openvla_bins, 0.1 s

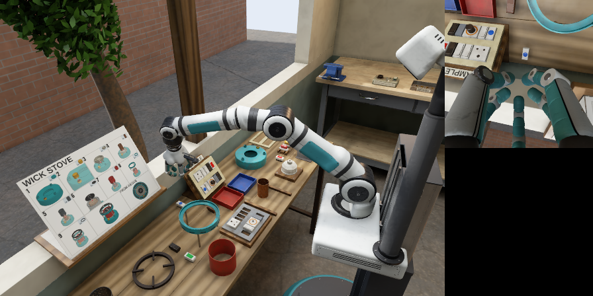R -189 100 1358, 2 70 71, -99 9 -6, 29, tips 0 -24 146, 20 -6 146, 13 18 146, -13 18 146, -20 -7 146. Base. Camera 1056, -5 -84 -54

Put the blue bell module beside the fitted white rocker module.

126 136 137 131 119 123 51 128 127 129 130 128 128 129 129 128 127 129 128 126 128 128 128 128 128
